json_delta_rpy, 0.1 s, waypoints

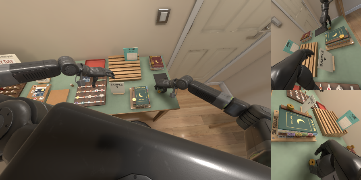R 427 -64 36, 0 1 -100, 32 95 1, 21, tips 15 21 124, 15 73 126, 6 43 73, -10 41 64, -22 40 58. L 308 315 162, 0 0 -100, -73 68 0, 96, tips 15 23 117, 21 -117 118, 4 -118 119, -13 -118 115, -28 -115 94. Base. Head 17 62. Camera 53 20 669, 45 14 -88, 29 -96 0

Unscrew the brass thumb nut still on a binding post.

{"right": {"position": {"x": -8.9, "y": 9.1, "z": 22.5}, "rotation": {"roll": -0.2, "pitch": 0.2, "yaw": 0.4}, "thumb": {"thumb_x": 0.1, "thumb_y": 0.1, "thumb_z": 0.0}, "index": {"index_x": 0.8, "index_y": 0.3, "index_z": 0.0}, "middle": {"middle_x": -0.4, "middle_y": 0.2, "middle_z": 0.6}, "ring": {"ring_x": 0.0, "ring_y": -0.1, "ring_z": 0.8}, "little": {"little_x": 0.3, "little_y": 0.0, "little_z": 0.1}}, "left": {"position": {"x": -0.6, "y": 0.1, "z": 0.2}, "rotation": {"roll": -0.1, "pitch": -0.1, "yaw": 0.5}, "thumb": {"thumb_x": 0.1, "thumb_y": -0.3, "thumb_z": 0.1}, "index": {"index_x": 0.1, "index_y": 0.1, "index_z": -0.6}, "middle": {"middle_x": 0.0, "middle_y": -0.8, "middle_z": -0.5}, "ring": {"ring_x": -0.1, "ring_y": 0.1, "ring_z": -0.4}, "little": {"little_x": 0.1, "little_y": -0.4, "little_z": -0.3}}, "base": {"forward": 0.2, "left": 0.5, "turn_left": 0.0}}
